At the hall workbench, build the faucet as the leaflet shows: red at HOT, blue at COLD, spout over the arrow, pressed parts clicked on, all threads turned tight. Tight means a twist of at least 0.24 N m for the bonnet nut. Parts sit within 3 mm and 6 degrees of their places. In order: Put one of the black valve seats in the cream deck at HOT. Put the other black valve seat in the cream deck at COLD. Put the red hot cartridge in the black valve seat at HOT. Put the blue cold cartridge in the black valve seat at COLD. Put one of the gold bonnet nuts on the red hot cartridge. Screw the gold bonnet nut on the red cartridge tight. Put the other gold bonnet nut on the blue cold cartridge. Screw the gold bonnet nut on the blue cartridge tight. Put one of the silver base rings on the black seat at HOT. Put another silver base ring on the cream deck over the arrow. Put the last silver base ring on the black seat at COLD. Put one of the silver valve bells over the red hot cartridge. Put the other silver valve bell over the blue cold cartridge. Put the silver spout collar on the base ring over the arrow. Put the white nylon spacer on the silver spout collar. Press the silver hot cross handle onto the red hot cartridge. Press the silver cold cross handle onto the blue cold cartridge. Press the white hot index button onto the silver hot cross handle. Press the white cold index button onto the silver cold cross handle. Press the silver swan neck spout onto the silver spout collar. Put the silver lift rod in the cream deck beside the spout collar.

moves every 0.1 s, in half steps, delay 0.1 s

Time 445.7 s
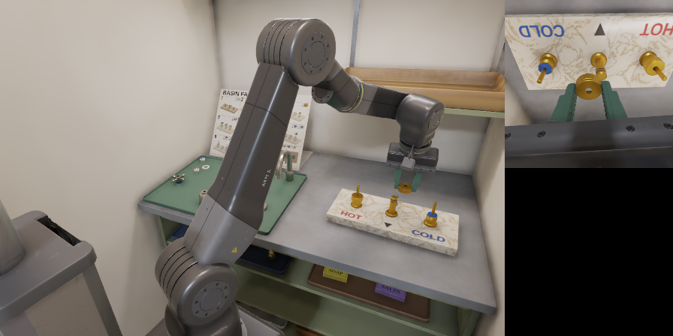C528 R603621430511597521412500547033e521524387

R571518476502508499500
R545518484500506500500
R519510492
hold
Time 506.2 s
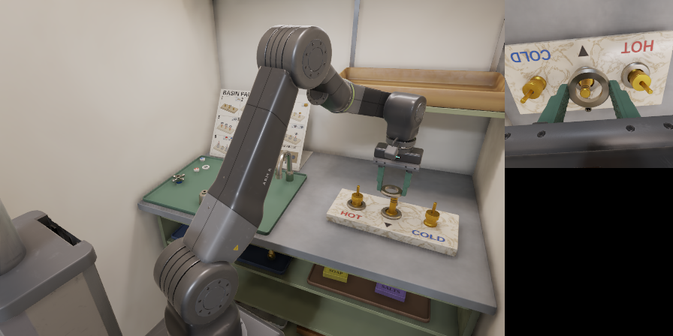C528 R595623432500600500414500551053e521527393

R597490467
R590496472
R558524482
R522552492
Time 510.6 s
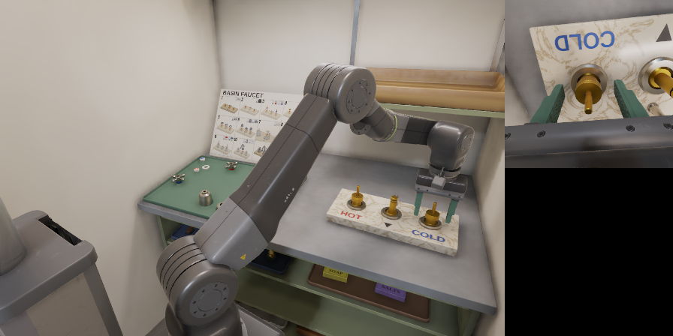C528 R616636425500600500414500552066e536539395

R476414504
R452438509
R424470513
R404494515
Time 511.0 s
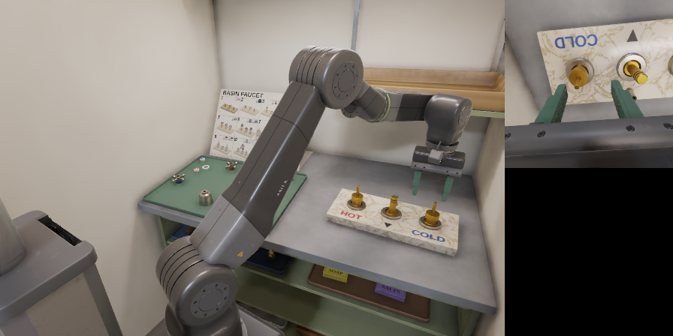C528 R606623427500600500414500552058e527530393

R393504518
R394506519
R394506519
R393506518
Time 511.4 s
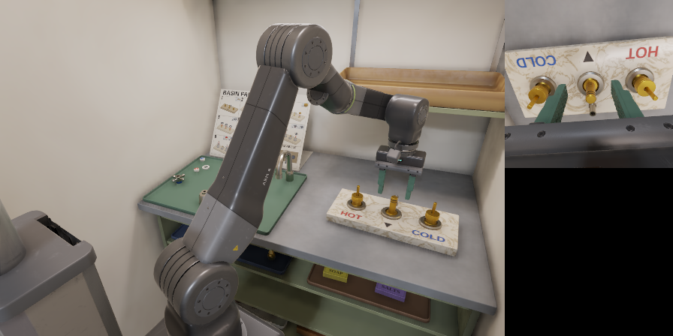C528 R584624431500600500414501552058e512521391

R393506518
R396506518
R396506518
R395506517
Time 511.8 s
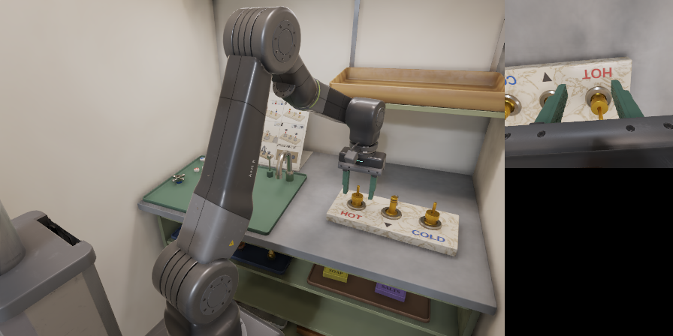C528 R561626436501600500414501552058e499515390

R395506517
R396506518
R396508518
R395506517
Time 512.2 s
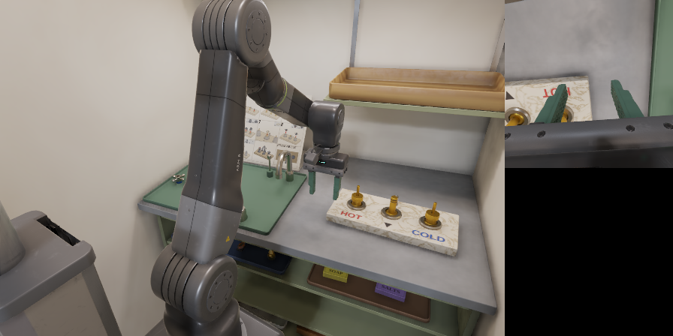C528 R538628440501600500414501552058e488511388

R395506517
R395506517
R396506518
R396506518
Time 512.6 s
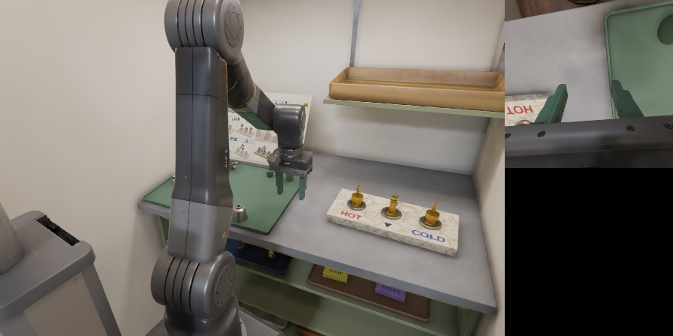C528 R515629444501600500414501552058e478509386

R395508517
R396508518
R396506518
R402506516
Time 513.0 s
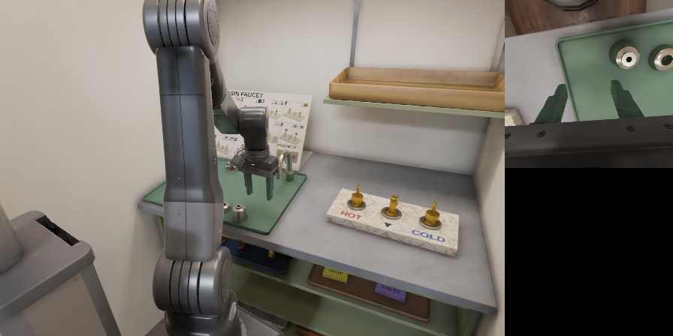C528 R492631448501600499414501552058e470508386

R426514512
R455520509
R481514504
hold
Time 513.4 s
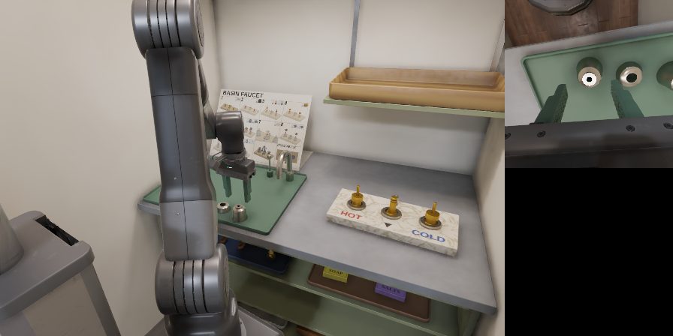C528 R481634451501600500414501552058e466509388

hold
hold
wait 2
R502500499
R503500498
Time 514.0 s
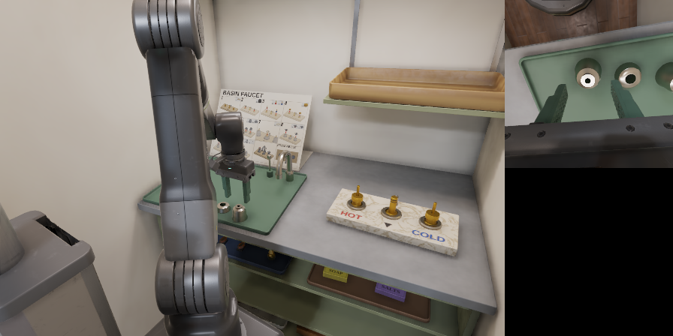C528 R481634451500600500414500552058e466509388

hold
hold
hold
R501520497
R502542496
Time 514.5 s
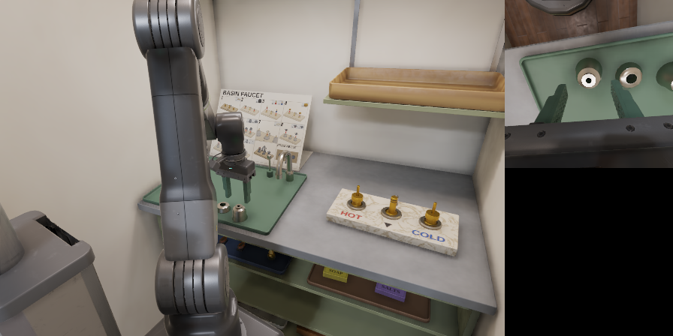C528 R481636450500600500414500552058e466509390

R502558499
R502562499
R501554497
R501538497
